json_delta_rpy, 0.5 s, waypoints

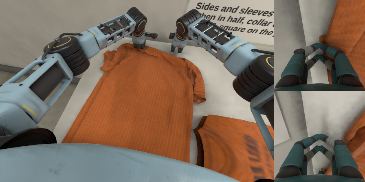R 699 -86 833, 45 -1 -89, -89 3 -45, 0, tips 18 -4 130, 19 5 131, -19 5 130, -19 -5 130. L 706 111 816, 45 -2 -89, -89 5 -45, 0, tips 18 5 130, 19 -5 131, -19 -5 132, -19 5 131. Base. Head 12 60. Camera 119 13 1309, 48 10 -87, 20 -98 0

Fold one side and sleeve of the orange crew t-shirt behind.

{"right": {"position": {"x": -40.5, "y": -13.8, "z": 58.8}, "rotation": {"roll": -0.2, "pitch": 8.2, "yaw": -3.2}, "thumb": {"thumb_x": 0.1, "thumb_y": 18.1, "thumb_z": -10.7}, "index": {"index_x": 0.0, "index_y": -30.4, "index_z": -20.8}, "middle": {"middle_x": 0.0, "middle_y": -28.2, "middle_z": -19.7}, "ring": {"ring_x": 0.0, "ring_y": 28.2, "ring_z": -19.7}}, "left": {"position": {"x": 0.2, "y": 0.0, "z": -2.0}, "rotation": {"roll": 0.1, "pitch": 0.0, "yaw": 0.0}, "thumb": {"thumb_x": -0.4, "thumb_y": -18.7, "thumb_z": -11.1}, "index": {"index_x": 0.0, "index_y": 30.5, "index_z": -20.9}, "middle": {"middle_x": 0.0, "middle_y": 32.0, "middle_z": -22.0}, "ring": {"ring_x": 0.0, "ring_y": -31.0, "ring_z": -21.7}}, "base": {"forward": -0.1, "left": 0.0, "turn_left": 0.0}, "head": {"pan": -0.1, "tilt": 0.0}}
